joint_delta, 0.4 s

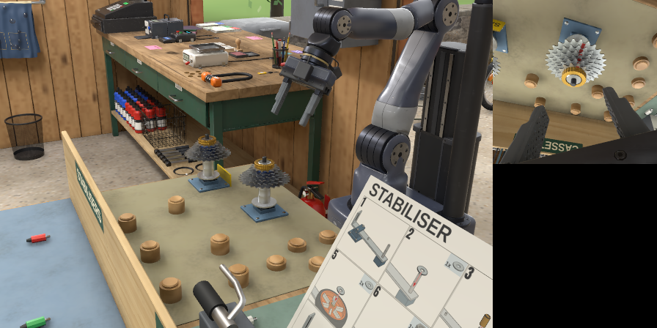R joints -6 -18 103 1 63 153, 370 37 1103, 51 7 -85, -48 85 -22, 63. Torso joints 403. Base. Camera 987 1044 1457, -42 -83 -37, -89 45 -1

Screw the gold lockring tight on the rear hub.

R494478514489490524500 B500500500
